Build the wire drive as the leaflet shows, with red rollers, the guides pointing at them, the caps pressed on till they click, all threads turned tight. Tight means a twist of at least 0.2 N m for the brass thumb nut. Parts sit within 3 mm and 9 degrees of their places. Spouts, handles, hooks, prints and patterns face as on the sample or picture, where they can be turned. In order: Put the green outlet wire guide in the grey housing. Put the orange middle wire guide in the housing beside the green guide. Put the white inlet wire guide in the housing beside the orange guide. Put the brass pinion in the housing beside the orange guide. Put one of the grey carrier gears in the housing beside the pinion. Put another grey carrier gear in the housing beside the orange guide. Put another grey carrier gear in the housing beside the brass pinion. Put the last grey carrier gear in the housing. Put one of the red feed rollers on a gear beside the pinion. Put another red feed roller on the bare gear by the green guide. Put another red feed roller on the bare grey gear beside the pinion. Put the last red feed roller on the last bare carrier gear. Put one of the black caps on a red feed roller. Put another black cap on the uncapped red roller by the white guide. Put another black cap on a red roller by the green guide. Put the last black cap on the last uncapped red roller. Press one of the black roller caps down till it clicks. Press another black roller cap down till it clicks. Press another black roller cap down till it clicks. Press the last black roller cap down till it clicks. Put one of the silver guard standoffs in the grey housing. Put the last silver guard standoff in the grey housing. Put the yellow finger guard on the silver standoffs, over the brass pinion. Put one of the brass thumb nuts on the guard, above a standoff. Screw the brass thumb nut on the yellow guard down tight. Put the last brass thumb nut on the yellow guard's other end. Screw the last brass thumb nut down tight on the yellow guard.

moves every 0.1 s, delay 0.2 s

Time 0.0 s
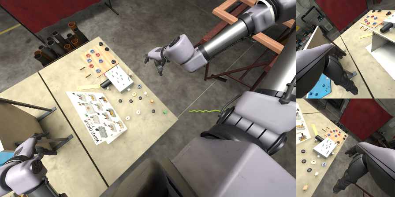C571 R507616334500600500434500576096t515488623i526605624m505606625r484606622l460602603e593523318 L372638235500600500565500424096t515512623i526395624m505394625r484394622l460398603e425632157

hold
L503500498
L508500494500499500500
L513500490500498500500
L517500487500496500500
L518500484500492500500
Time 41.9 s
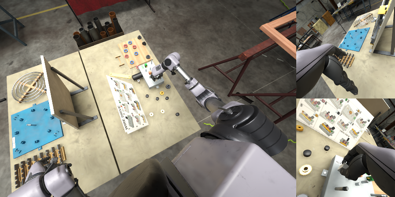C572 R516684353500600500404500471013t515532624i522560625m505559625r488543556l472540551e582638296 L391640212500600500599500484096t515512623i526395624m505394625r484394622l460398603e446643152

R496506502500485500500
R498505501500489500500
R499504500500493500500
hold
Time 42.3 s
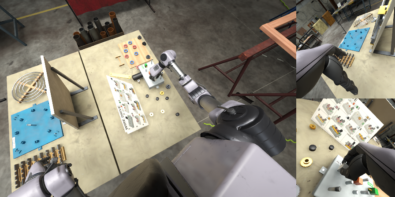C572 R515686354499600500413500450013t515532624i522560625m505559625r488543556l472540551e573638299 L391640212500600500599500484096t515512623i526395624m505394625r484394622l460398603e446643151

hold
hold
R500502501501496500500
R499505501501493501500
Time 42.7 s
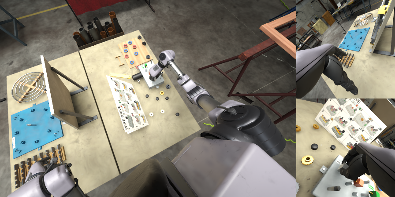C572 R515687354500600500414500448013t515532624i522560625m505559625r488543556l472540551e572637299 L391640212500600500599500484096t515512623i526395624m505394625r484394622l460398603e446643151

R499507500501494501500
R500508499
R501508499
R500507499
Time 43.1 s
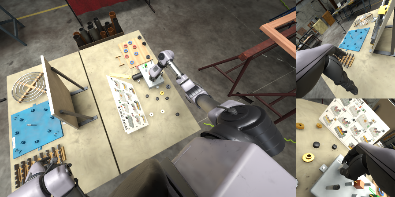C572 R514689354499600502419500442013t515532624i522560625m505559625r488543556l472540551e569638300 L391640212500600500599500484096t515512623i526395624m505394625r484394622l460398603e446643151

R500507498
R501508498
R501509498
R501511496
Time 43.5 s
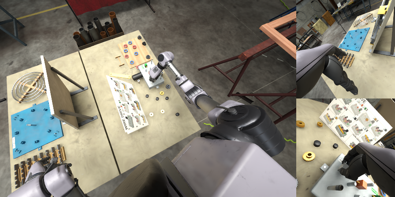C572 R514691355498600502418500442013t515532624i522560625m505559625r488543556l472540551e569638299 L391640212500600500599500484096t515512623i526395624m505394625r484394622l460398603e446643151

R502513495
R502515495
hold
hold
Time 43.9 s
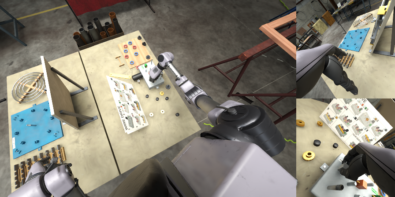C572 R514692354498600503418500442012t515531623i522560624m505558624r488543556l472540551e569638298 L391640212500600500599500484096t515512623i526395624m505394625r484394622l460398603e446643151

R502507498t503525491i499488496m500488495
R501501500t501509498i500496499m500496499
R501500501t500499500i500500499m500500499
Ri500500499m500500499
Ri500500499m500500499
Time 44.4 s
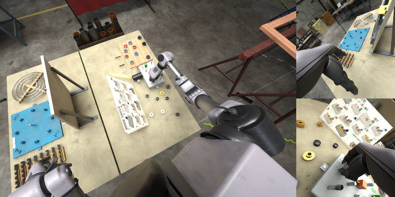C572 R514691354499600502418500442014t515530624i522561625m505559625r488543556l472540551e569638299 L391640211500600500599500484096t515512623i526395624m505394625r484394622l460398603e446643151

Rt500499500i500501500m500500499
Rt500497500i500502501m500502500
R500499500t500497500i500502501m500502500
R500491500t500498500i500502500m500502500
R501482499500501500500i500500499
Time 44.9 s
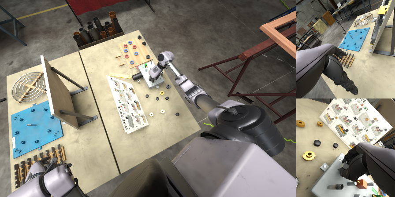C572 R514691355499600502418500442020t515528624i522564625m505562624r488543556l472540551e569638300 L391640212500600500599500484096t515512623i526395624m505394625r484394622l460398603e446642151

R504481496500507500500i500501500m500503500r500498504l500499504
R508485490499512500500t500500501m500503501r500497506l501498505
R514494483499516500500r500497507l501498506
R517501479499518500500i500501501r500499506l500499504
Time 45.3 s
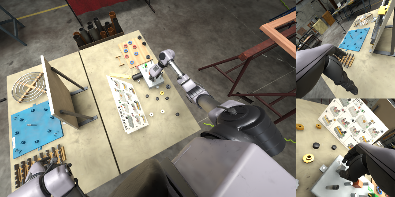C572 R515685354499600502415500448023t515527624i522565625m505564624r488542558l473539553e576638298 L391640212500600500599500484096t515512623i526395624m505394625r484394622l460398603e446642151

R519507476499519500500t500501500l500500503
R519511476499518500500r500500502
R519514476499518500500r500500501l500500501
R519517477499518500500r500500501
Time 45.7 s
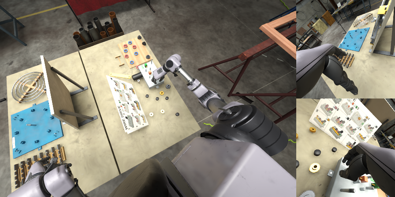C572 R523685345500600501404500471024t515527625i522566626m505566625r489540565l473538559e596637289 L391640212500600500599500484096t515512623i526395624m505394625r484394622l460398603e446642151

R517520479500517500500
R514520483500515500500
R508518488500512500500
R505514494500508500500
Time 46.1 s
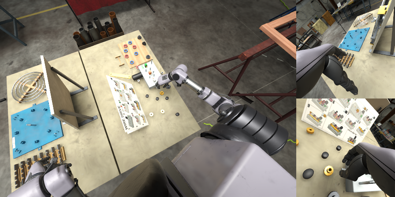C572 R530693336501600500400501496024t515527625i522566626m505566625r489540566l473538559e608635278 L391640212500600500599500484096t515512623i526395624m505394625r484394622l460398603e446642151

R502508498500504500500
hold
hold
hold
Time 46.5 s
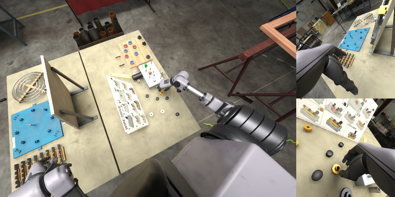C572 R532698333500600500400500507024t515527625i522566626m505566625r489540566l473538559e609636274 L391640212500600500599500484096t515512623i526395624m505394625r484394622l460398603e446643151

R499510496t500498500i500503500m500503500
R498518492
R498518493t500498500
R499513498
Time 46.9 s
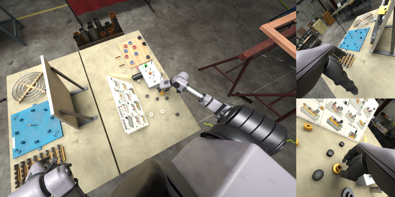C572 R532701331500600500400500506027t515526625i522568626m505568625r489540566l473538559e607638272 L391640212500600500599500484096t515512623i526395624m505394625r484394622l460398603e446643151

R500508501
R500506500
hold
hold
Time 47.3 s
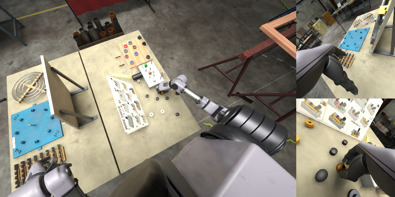C572 R531705331500600500400500506029t515525625i522569626m505569625r489540566l473538559e604640270 L391640212500600500599500484096t515512623i526395624m505394625r484394622l460398603e446643151

hold
Rt500505500i500495500m500497500
Rt500506500i499493500m500495500
Rt500506500i499493500m500495500
Rt500505500i499493500m500495500
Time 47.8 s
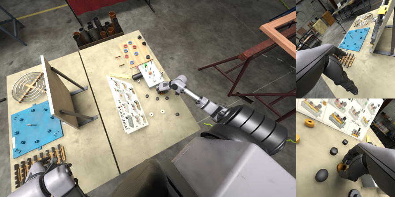C572 R531706331500600500400500506022t515529625i522565626m505566625r489540566l473538559e604640270 L391640212500600500599500484096t515512623i526395624m505394625r484394622l460398603e446643151

Rt500500499i499493500m500499500
R501501500t500504499i500496499m500498499
Rt501512497i499493497m500495498r500500498l500500499
Rt502519494i499491495m500492496r500500497l500500497
